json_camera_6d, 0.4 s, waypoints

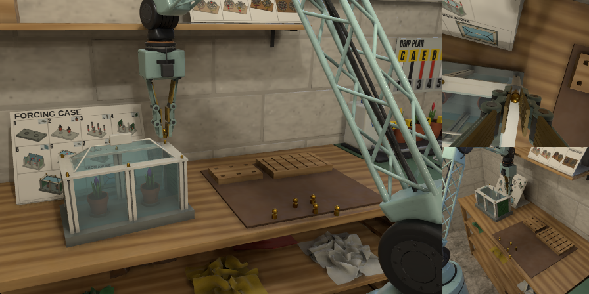R -176 -55 1170, -1 95 32, 90 -13 42, 15. Camera 550, 1 -95 -32
{"arm": {"position": [-0.176, -0.055, 1.170], "rotation": [-0.440, -0.291, 0.850, 0.898, -0.132, 0.420], "gripper": 0.015}}

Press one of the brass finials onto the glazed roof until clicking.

{"arm": {"position": [-0.175, -0.052, 1.171], "rotation": [-0.440, -0.293, 0.849, 0.898, -0.134, 0.419], "gripper": 0.000}}
